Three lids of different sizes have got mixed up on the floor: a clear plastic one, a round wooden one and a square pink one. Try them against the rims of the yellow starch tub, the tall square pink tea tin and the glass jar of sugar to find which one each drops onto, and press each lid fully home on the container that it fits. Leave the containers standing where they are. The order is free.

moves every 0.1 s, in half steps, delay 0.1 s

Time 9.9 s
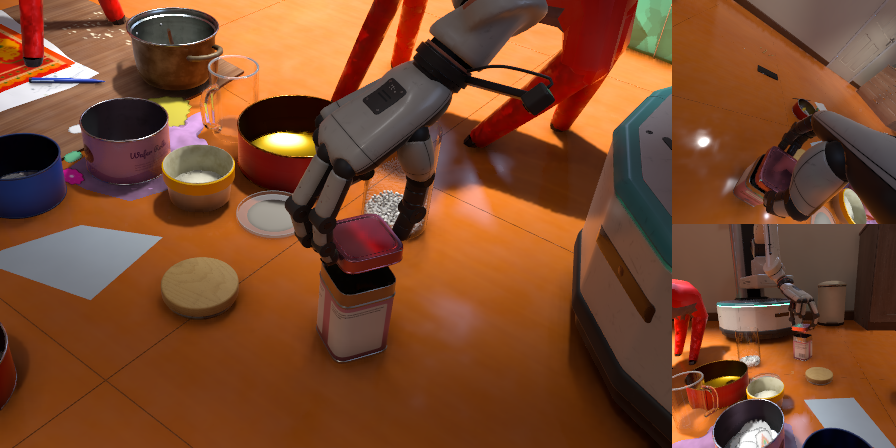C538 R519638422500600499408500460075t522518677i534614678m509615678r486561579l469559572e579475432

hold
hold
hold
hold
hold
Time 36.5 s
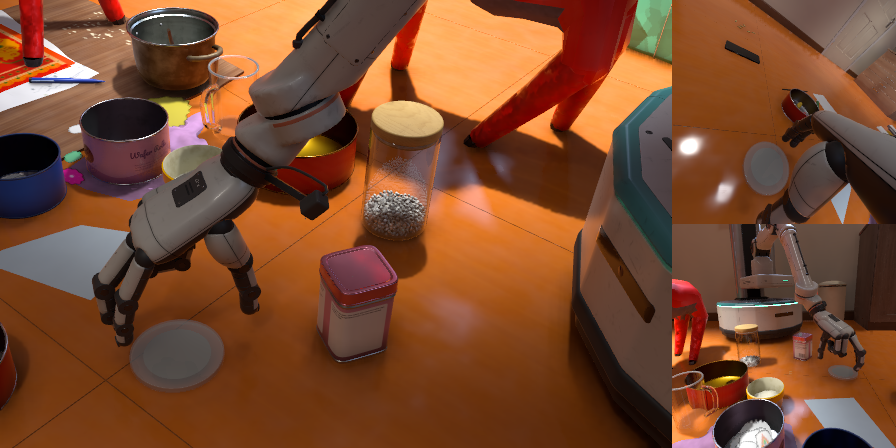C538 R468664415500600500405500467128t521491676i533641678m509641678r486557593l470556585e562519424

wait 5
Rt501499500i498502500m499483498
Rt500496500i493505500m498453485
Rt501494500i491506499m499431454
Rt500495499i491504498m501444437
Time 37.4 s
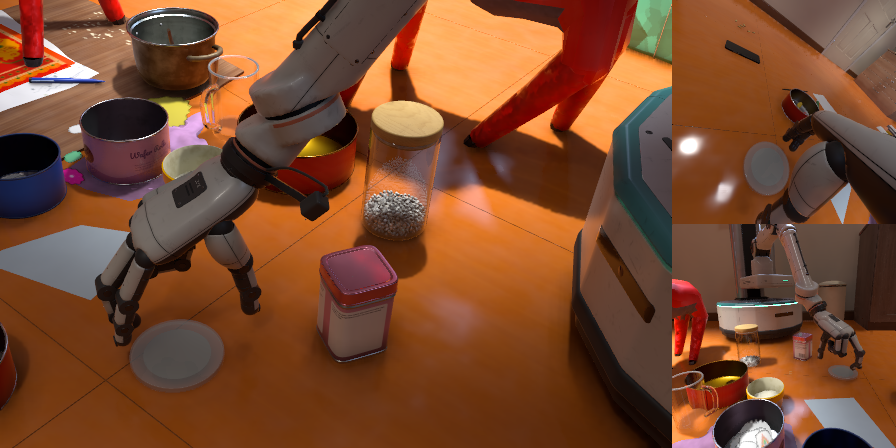C538 R468665415500600500405500468120t521490676i530645678m508618674r486557593l470556585e562519424

Rm502473448
hold
Rt500499500
hold
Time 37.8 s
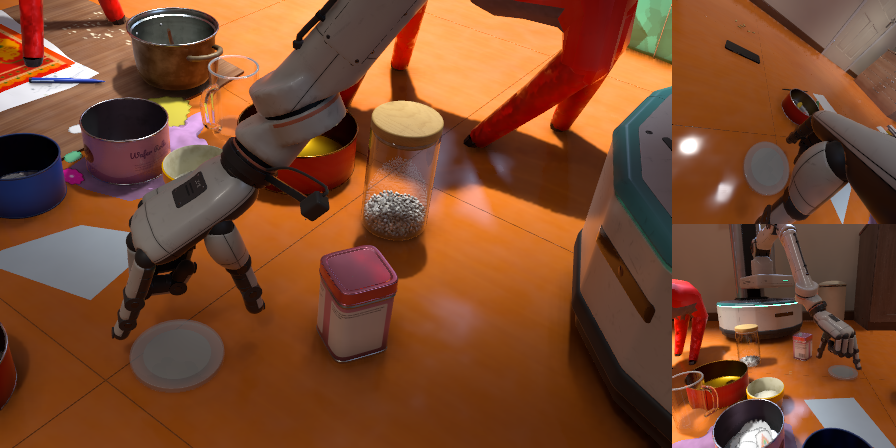C538 R468665415500600500405500468097t521485675i522644678m509562607r486557593l470556585e562519424

hold
hold
R496506489t500503501i500499500
R491516478t500508501i500497500
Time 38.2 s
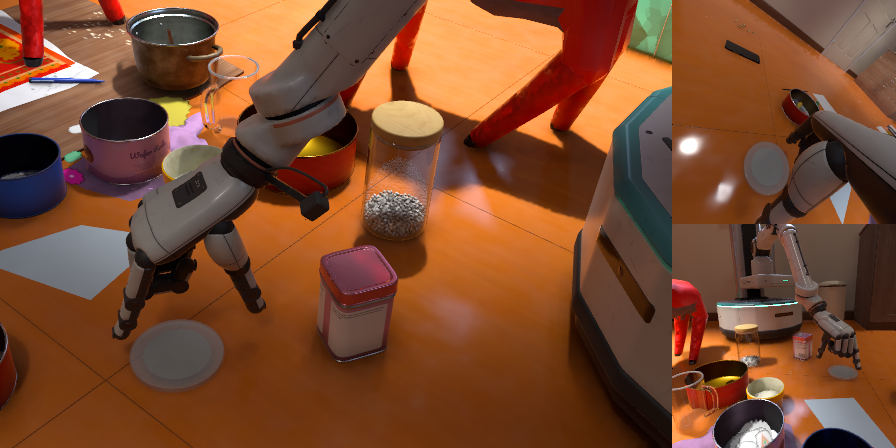C538 R468665415500600500405500468097t521484675i522643678m509562606r486557593l470556585e562519424

R491530478t500511501i500498500
R491534487t500506501i500501499
R496532494t500504500i500503498
R496524498i500504498
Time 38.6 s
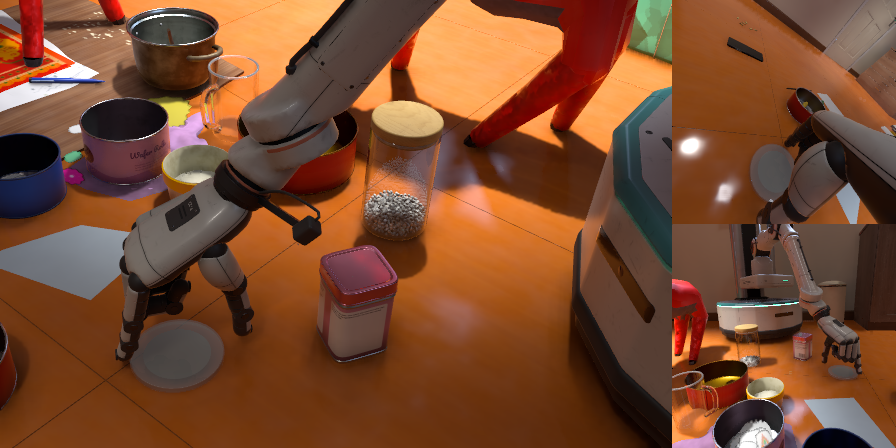C538 R466671411501600500405501468082t522494677i522634680m509562606r486557593l470556585e561526421

R498512499t499500500i500508498
R502506501t500504501i500503499m500500497r500501498l501500498
Rt500506501i500502499m500499495r500500496l501500496
Rr500500496
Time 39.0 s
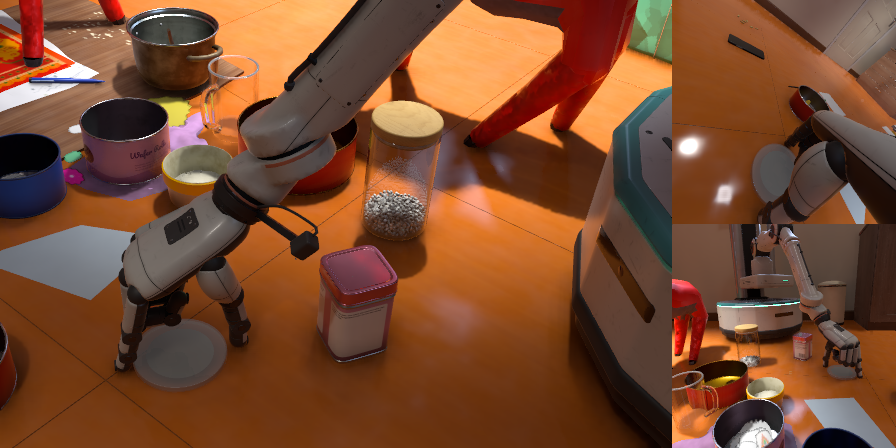C538 R466674410500600500405500467080t521496677i522633680m509562605r486557593l470556584e561529421

Rm500500495r500500496l501501496
R503504499m501500495r500500496l501501496
Rm501500496r500501496
Rm500500496r500501496l500501497
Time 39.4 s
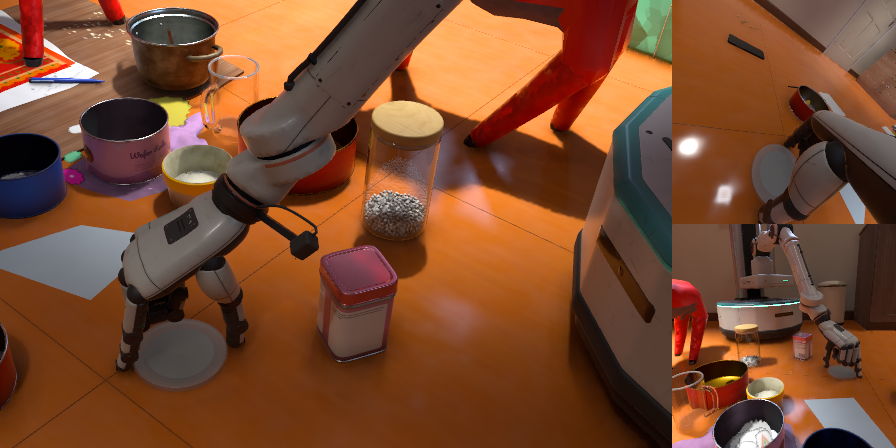C538 R466674410500600500405500467076t521499677i522631681m509561598r486557587l470557579e561529421

R502506501m500501496r500501497l500501497
Rr500501497l500501497
Rm500501498r499502498
hold
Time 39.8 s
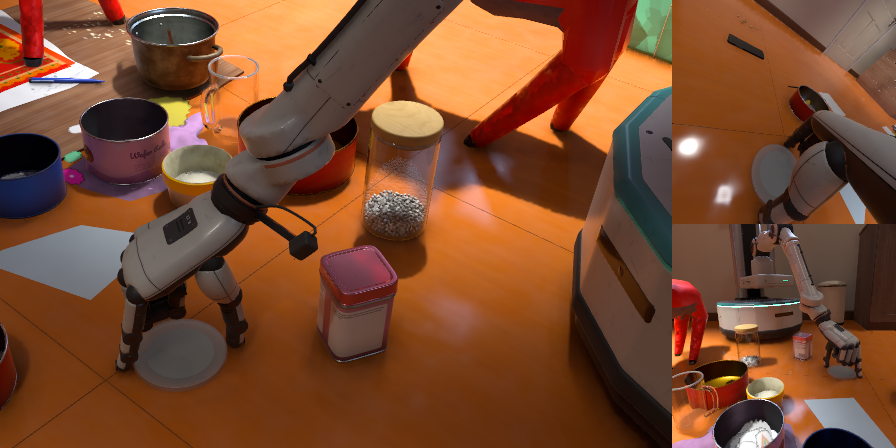C538 R466674410500600500405500467077t521499677i522631681m509562593r486558583l470558575e561530421

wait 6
R504502500
hold
R502500501m500501499r500501499
hold
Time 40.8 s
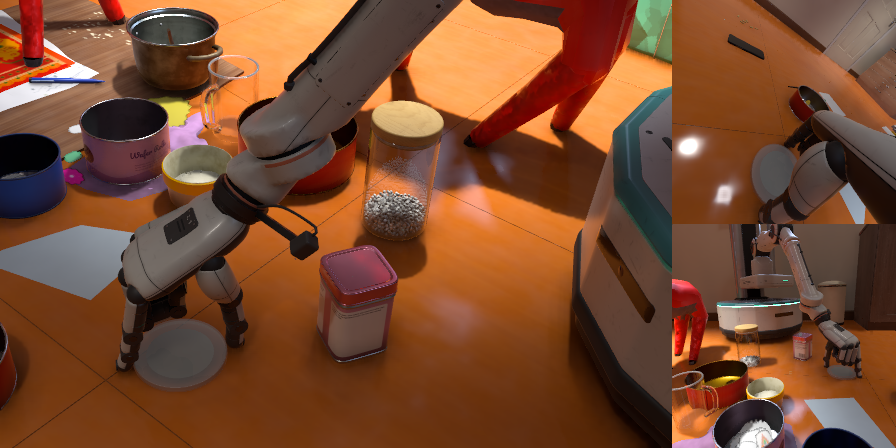C538 R466674410500600500405500467076t521499677i522631681m509563592r486559582l470558574e561529421

hold
R504498500
Rt500501500
R502498501
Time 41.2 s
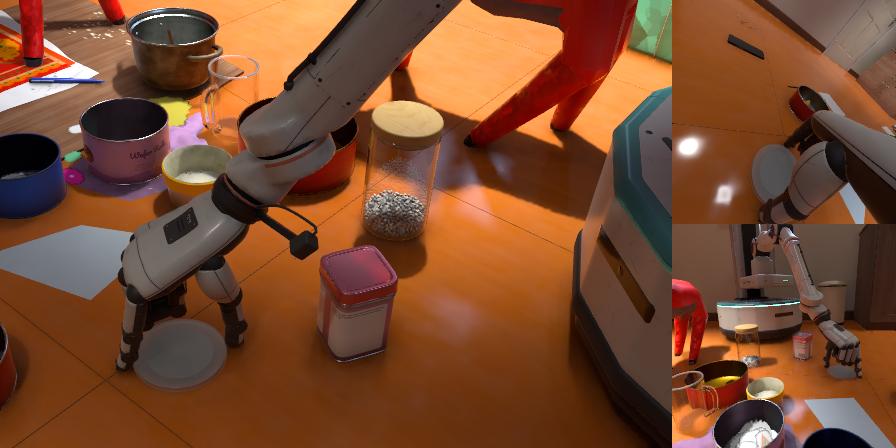C538 R466673410500600500405500467075t522500678i522631681m509564591r486560581l470558574e561529421

R500496500
Ri500503499
R502492501
R502490501i500504499
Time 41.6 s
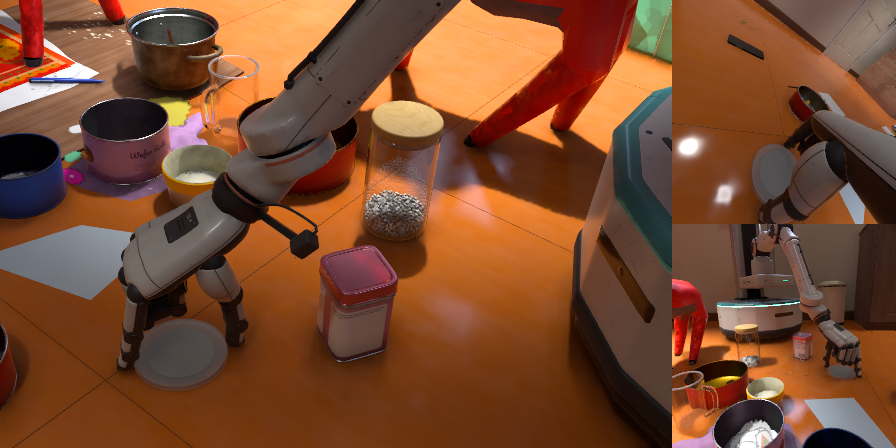C538 R466673410500600500405500467075t521500677i522630681m509564591r486560581l470558574e561529421

R500486500t500502500
R501484498i499505498
R500472500
R502460505t500502501
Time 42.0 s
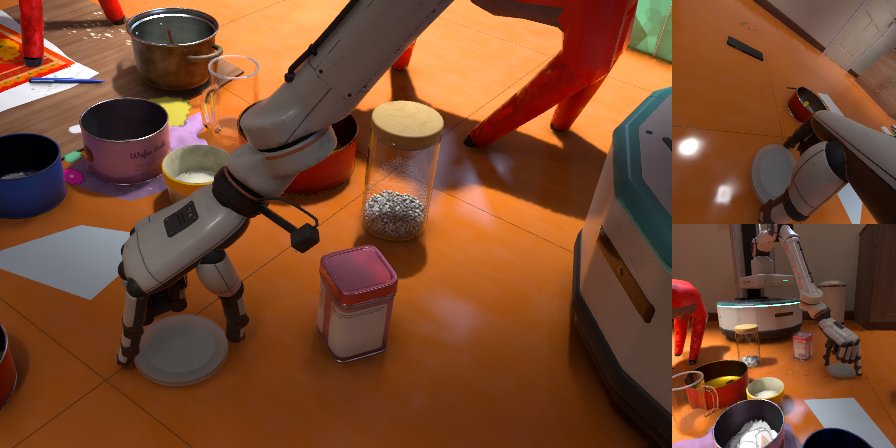C538 R466671410500600500405500468075t521500677i522630681m509564591r486560581l470558574e561526421

R499452524500504500500i500504499
R500454545500508500500t500503500
R500456567500510500500
R499460582500512500500
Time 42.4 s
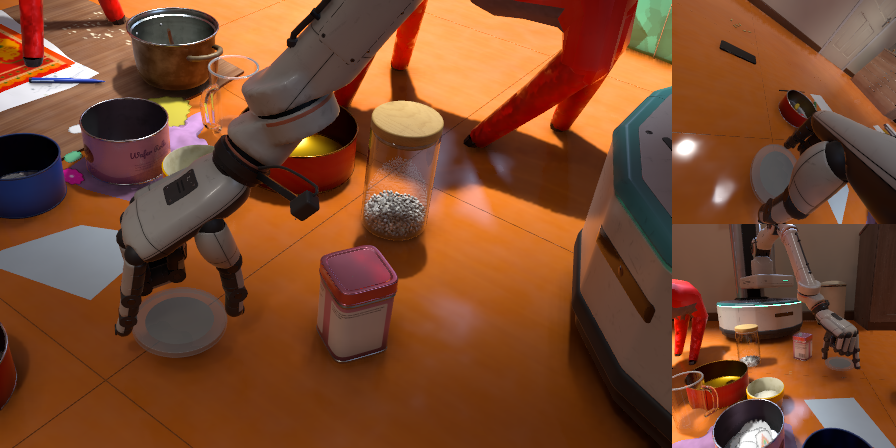C538 R465662415499600500404500471075t521500678i521630681m509564591r486560581l470558574e562518424

R498468593499514497500
R496478601499516497500
R495486605500516500500
R498494606502514501500
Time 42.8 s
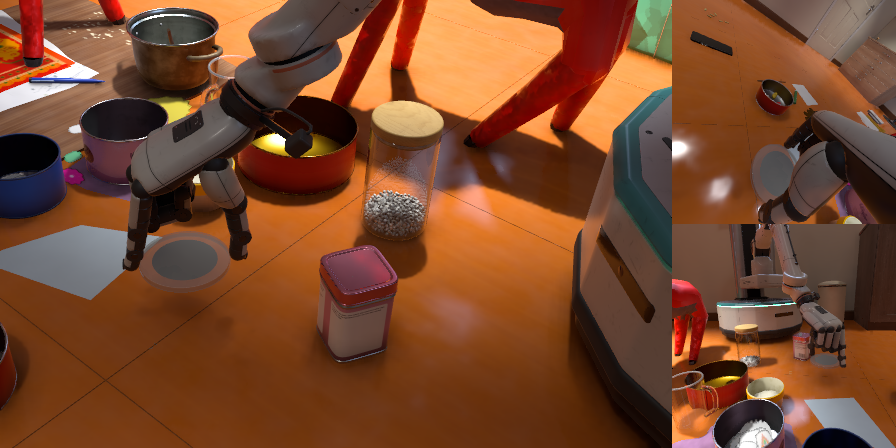C538 R465655435500600499402500481075t522501677i521630681m509564591r486560581l470558574e564514433

R496496603502514501500
R495496605500516500500
R494496606501516498500
R495496605503514499500
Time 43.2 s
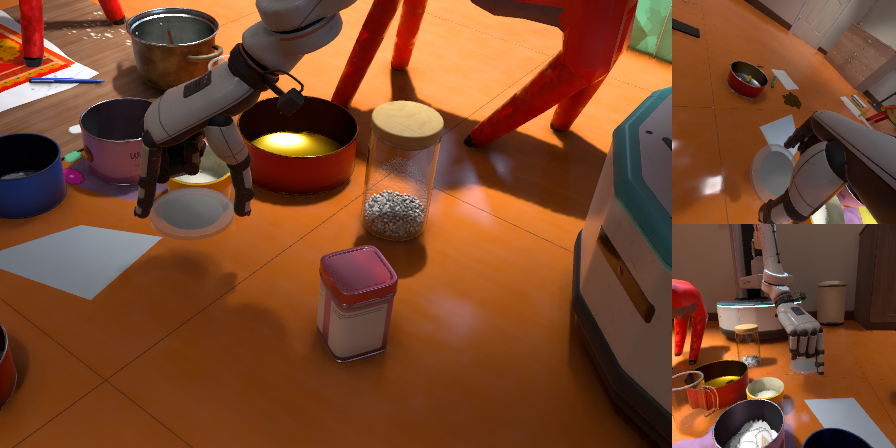C538 R464654458500600499400500492075t521501677i521630681m509564591r486560581l470558574e566517443

R493492599502514501500
R495490596501514503500
R496490581502512501500
R495490569502510501500t499502501
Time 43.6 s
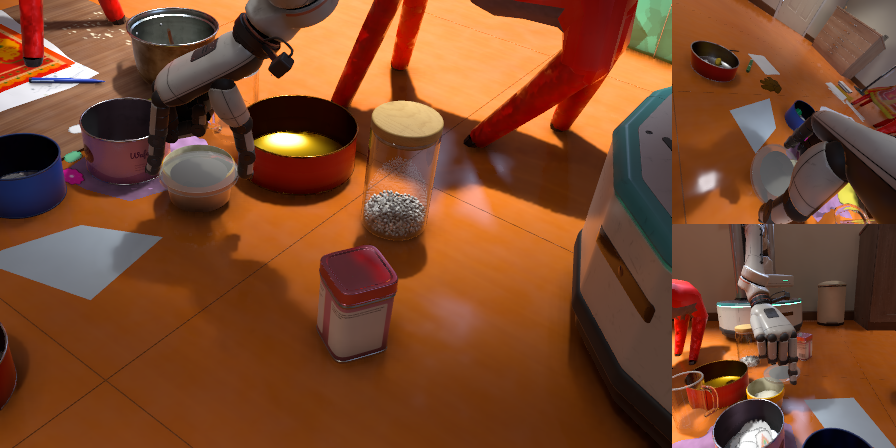C538 R463654480500600499400500502075t521501677i521630681m509564591r486560581l470558574e569524452

R497492550502508501500
R499492533502506501500
R498496517
hold
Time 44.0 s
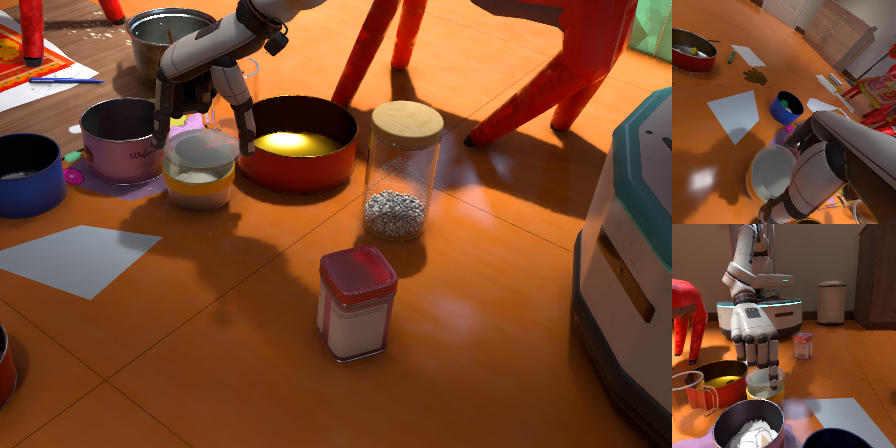C538 R462652492501600499400501508075t521501678i521630681m509564591r486560581l470558574e571528456

hold
hold
hold
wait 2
R495508497
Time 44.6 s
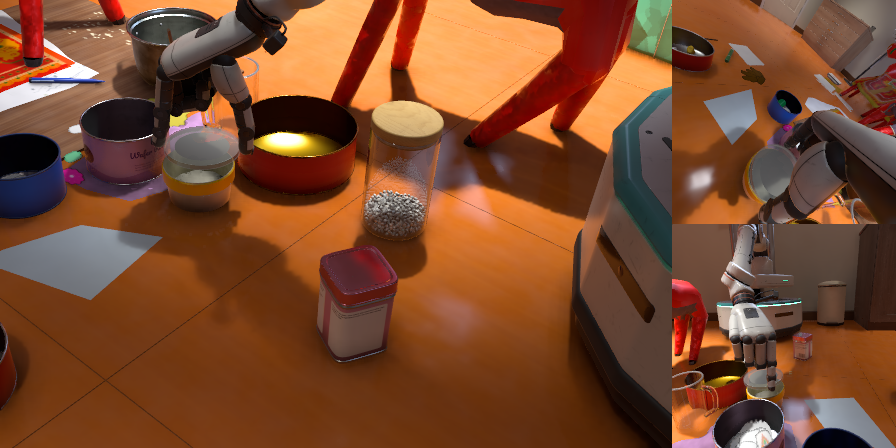C538 R462652493500600500400500509075t521501678i521630681m509564591r486560581l470558574e571529456

R490518497
R493524496t501502500
R496522500
R498518499
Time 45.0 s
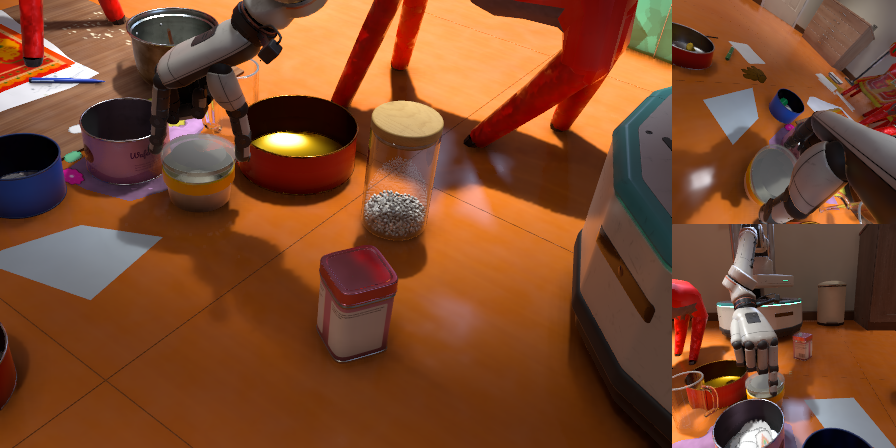C538 R461656492501600500400501508075t521501678i521630681m509564591r486560581l470558574e571535455

R500516500
hold
hold
hold
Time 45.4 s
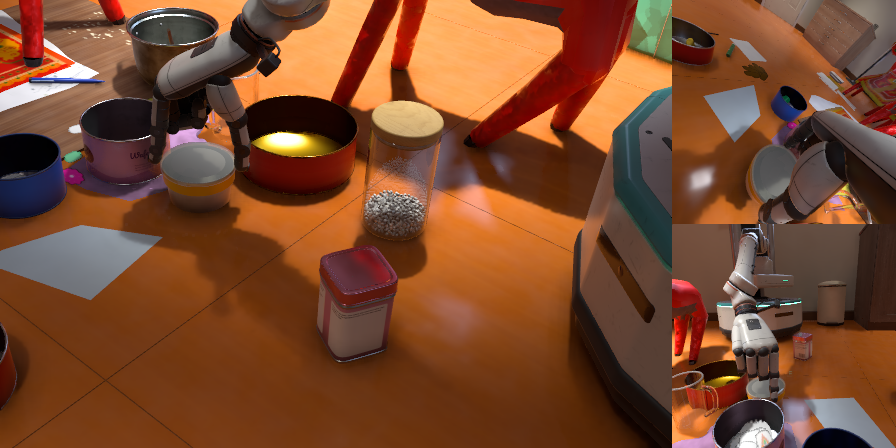C538 R460660492500600500400500508075t521501678i521630681m509564591r486560581l470558574e571539455

R500500500
Rt499502500
hold
hold
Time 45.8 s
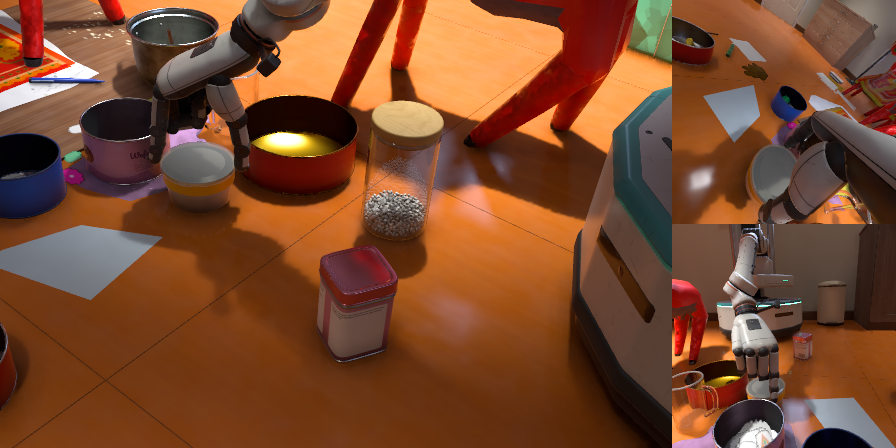C538 R460660492500600500400500509075t521500677i521630681m509564591r486560581l470558574e571539455

Rt500503500
Ri500503499
Rt500501500i500502500
R500496500t500499500i500501500
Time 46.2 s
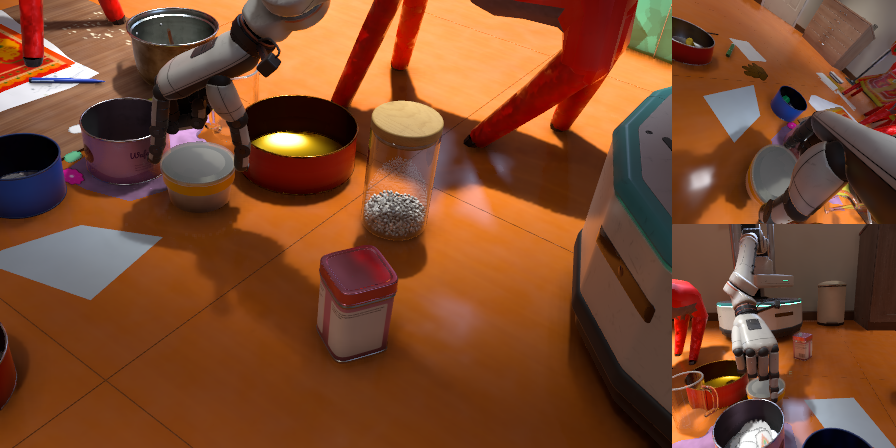C538 R460660492500600500400500509075t521501677i521630681m509564591r486560581l470558574e571539455

Rt500499500
Rt500498501i500501500
Rt500498500
Rt500494500i500505499m500499504r500499502l500499502
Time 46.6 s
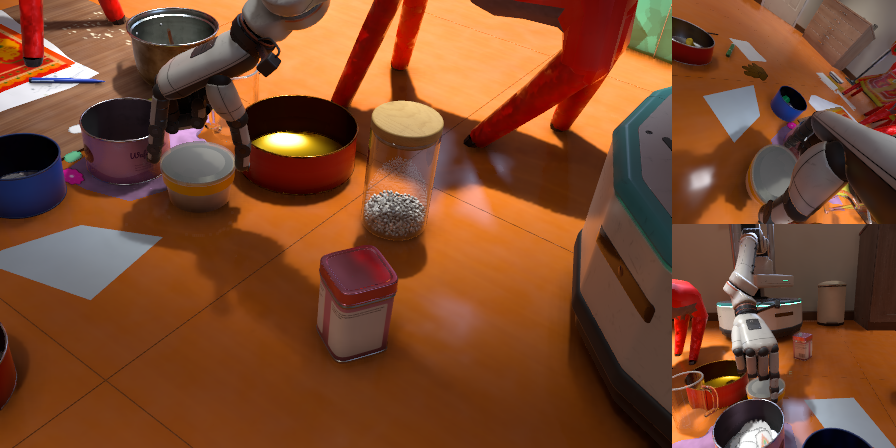C538 R460659492500600500400500509077t521499677i521632681m509564591r486560581l470558574e571539455

R500492500t500494499i500507498m500499508r500498506l500498505
R502486501t500494499i500507498m500500509r500499505
R500482500i500506498m500500508
R501482498i500508498m500499506r500500503l501500502
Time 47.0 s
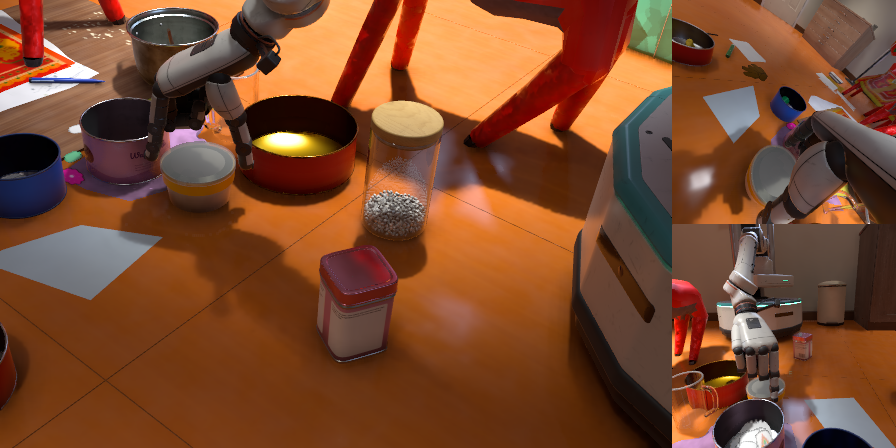C538 R460658492500600500400500508085t521492677i521634680m509562599r486558586l469556578e571538455

R501486498l501500502
Rr500500503l500500502
Ri500504499r500500503l500500502
Rr500500503l500500502
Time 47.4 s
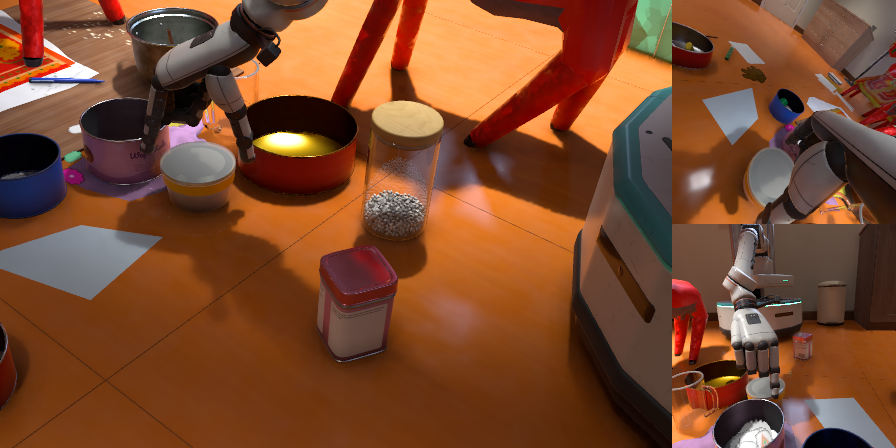C538 R460656492500600500400500509088t521491677i521640679m509561605r486558589l469556581e571535455

Rm500500501r500500503l501500502
Rr500499502l501500502
hold
Rl500499501
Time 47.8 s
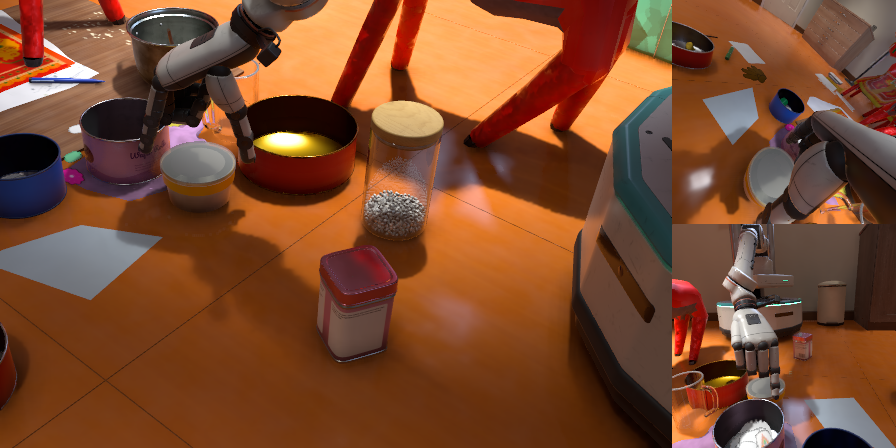C538 R460656492500600500400500508090t521491676i521642678m509561606r486558593l470556584e571535455

hold
hold
Rt501504500i500497500
Rt501510500i500491500l501500500
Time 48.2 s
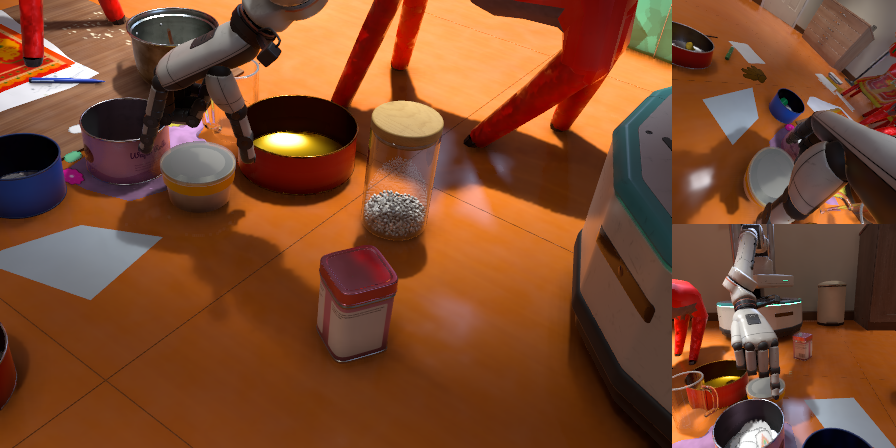C538 R460656492500600500400500508090t521491676i521642678m509561606r486557594l469555585e571535455

Rt500512500i500489500
Rt500512500i500490500
Rt500512500i500490500
Rt500512500i500490500
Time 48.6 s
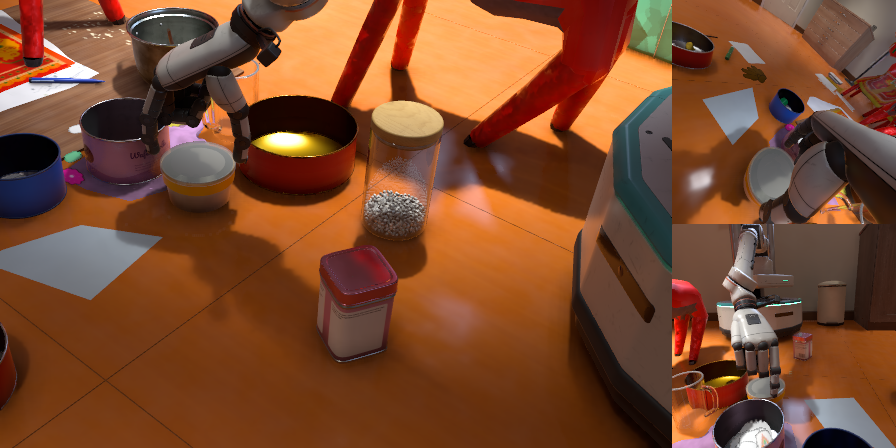C538 R460656492500600500400500508071t521504677i521630678m509561606r486557594l470555585e571535455

Rt500509500i500490500
Rt500503500i500497500
Rt500502500i500497500
Rt500502500i500497500m500500499
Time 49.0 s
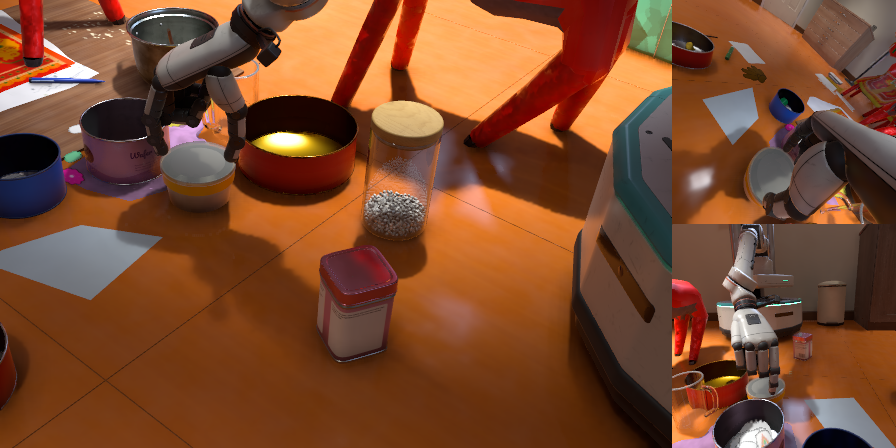C538 R460656492500600500400500508052t522516677i521617678m509561606r486557594l470555585e571535455

Rt500499500i500501500m500501500
Rt500502500i500498500
Rt500511499i500490499m500500497r500500497l500501498
Rt500501500i500498500m500499500r499500500l500501500
Ri500502500m500500501r500500501l500500501
hold
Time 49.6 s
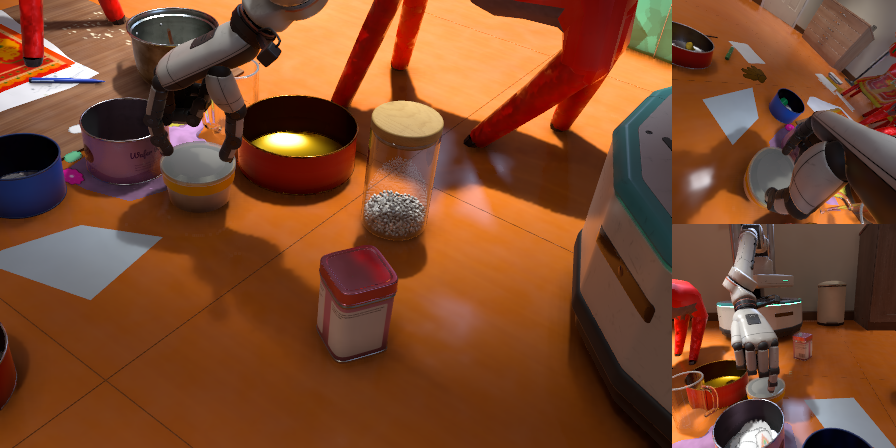C538 R460656492500600500400500508045t522521676i521613678m509561604r486557593l470556584e571535455

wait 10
R502498501
R504502500
R506508501
R504516500
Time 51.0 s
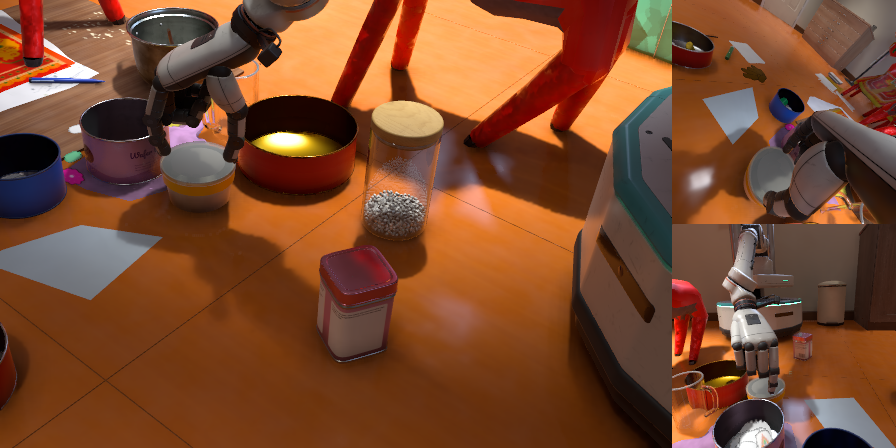C538 R461656492500600500400500509050t522517677i521616678m509562606r486557594l470555585e571535455

R502520501
R504524500
R505528498t499501500i499503500
Rt499502500
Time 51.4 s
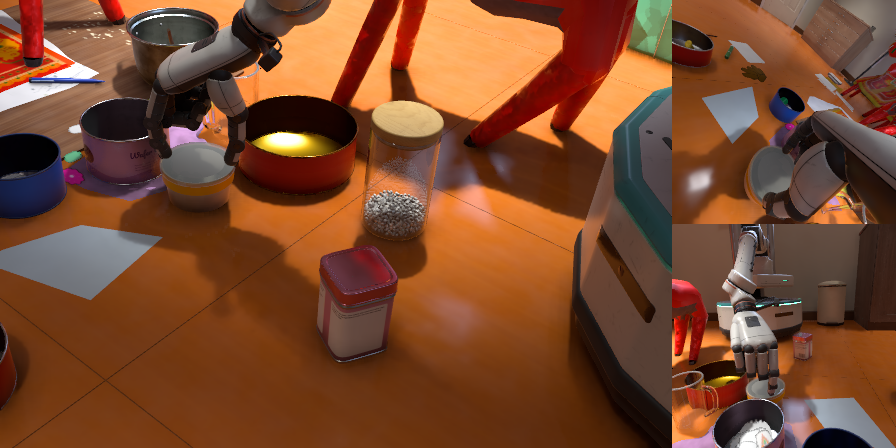C538 R460658493499600500400499509052t522515677i522613678m509562606r486557594l470555585e571538455

Rt498503500i499505500
hold
Rt498504500i499506500
hold
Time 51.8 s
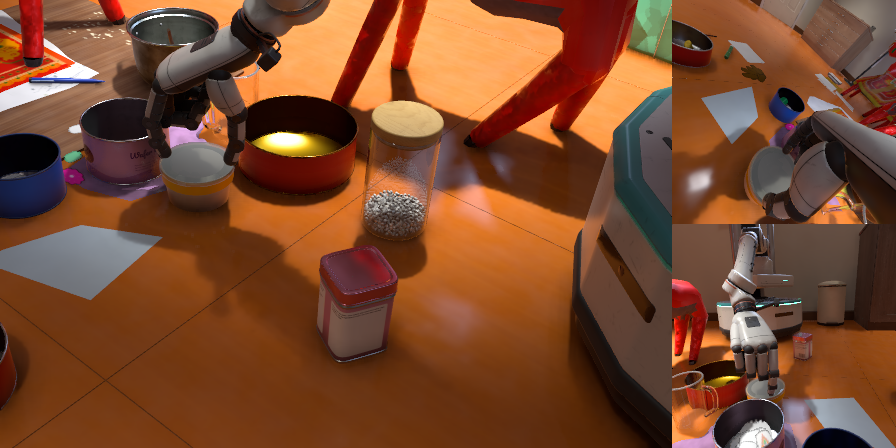C538 R460658493499600500400499509052t522515676i522613678m509562606r486557594l470555585e571538455

Rt498505500i499507500
R510522498t498501500i499510500
R510510498t498500500i499512500
R508494497i499512501
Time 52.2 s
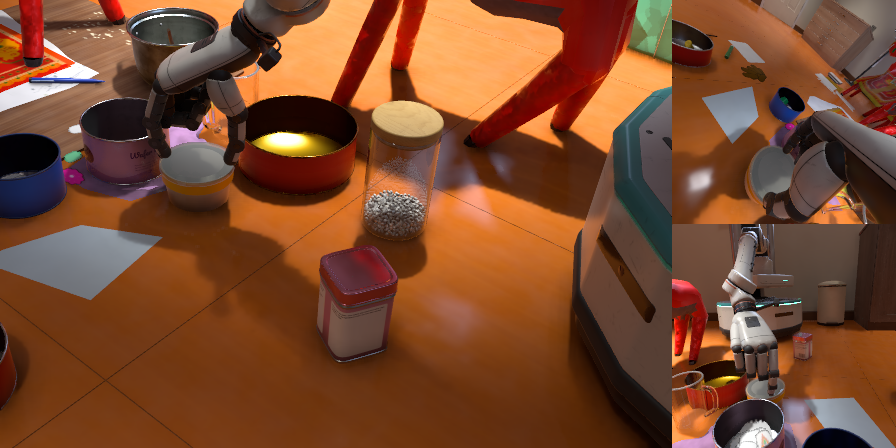C538 R460658493500600500400500509051t522516676i521615677m509562606r486557594l470555585e571538455

R504478497t499497500i500510500
R501458498t501497500i501502500
R506444496i501495500
R513440496t501498500i500493500
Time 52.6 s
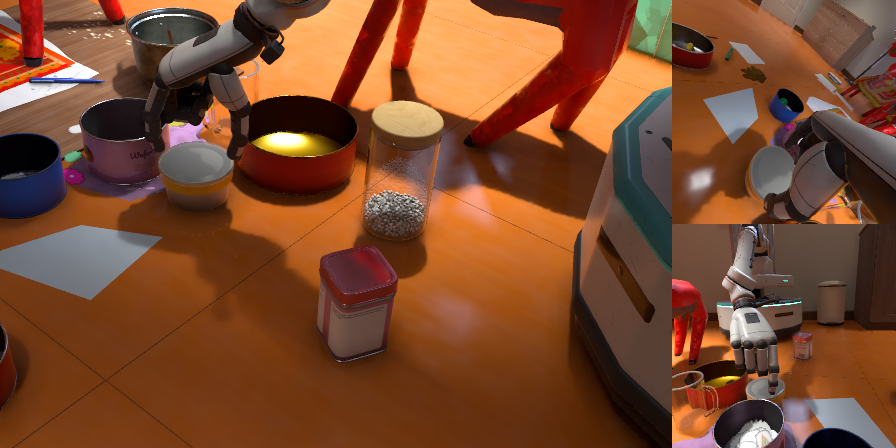C538 R461654492500600500400500509059t520515676i521627678m509562606r486557594l470555585e571531456

R524444492i500495500
R533450487
R541454485
R541460485
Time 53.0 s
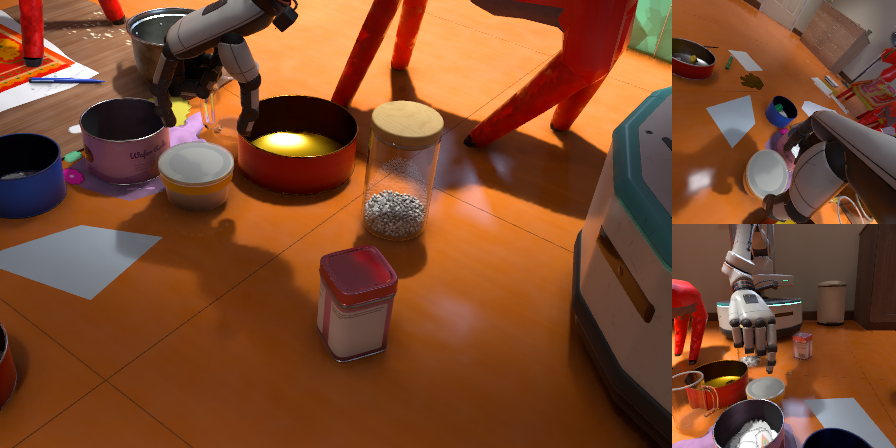C538 R466642491499600500400499509057t521513676i521621678m509562606r486557594l470556585e572514455

R533468487
R523478489
R514490494
hold
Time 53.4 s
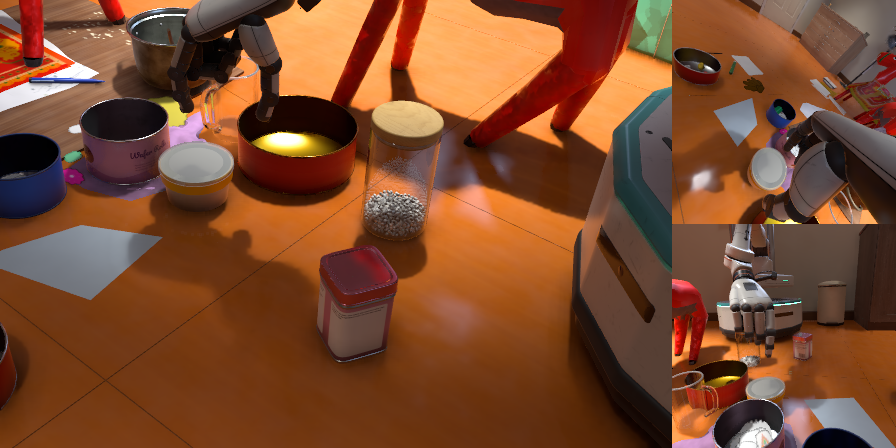C538 R472635488499600500400499509057t521513676i521621678m509562606r486557594l470556585e574502455

hold
hold
hold
hold
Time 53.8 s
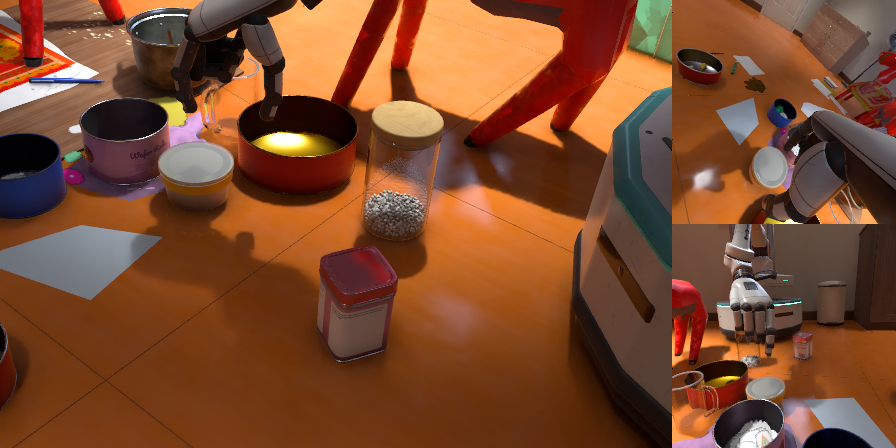C538 R473635488500600500400500508057t521513676i521621678m509562606r486557594l470556585e574501455

hold
hold
hold
hold
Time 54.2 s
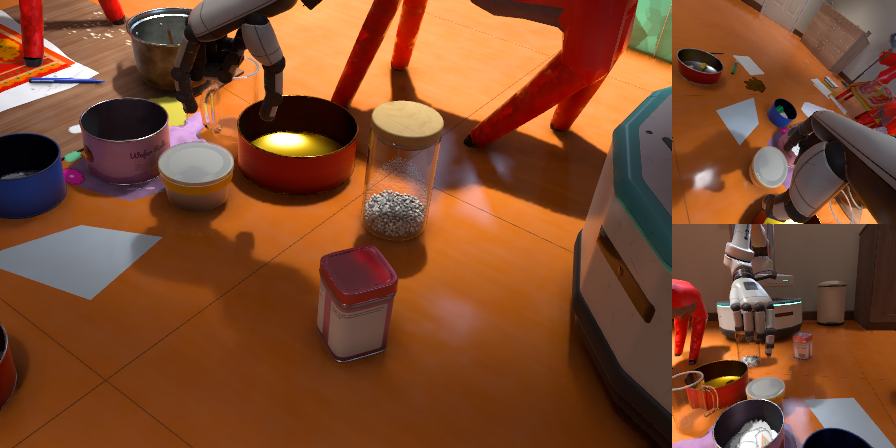C538 R473635488500600500400500508057t521513676i521621678m509562606r486557594l470556585e574501455

hold
hold
hold
hold
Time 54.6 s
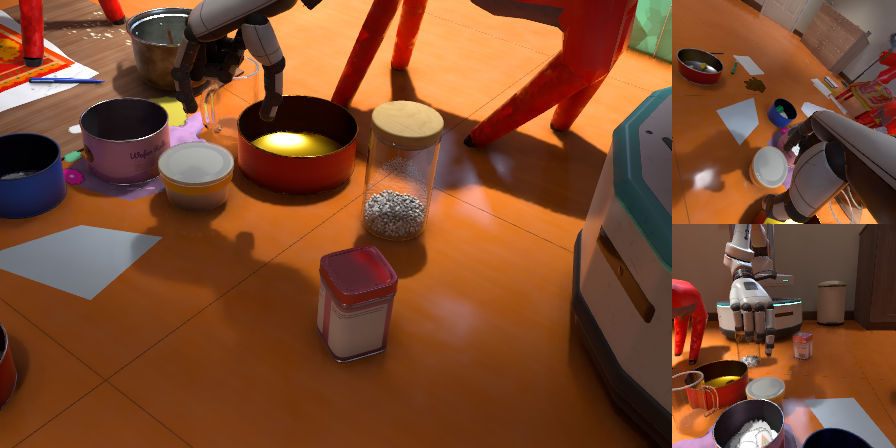C538 R473635488500600500400500508057t521513676i521621678m509562606r486557594l470556585e574501455

done
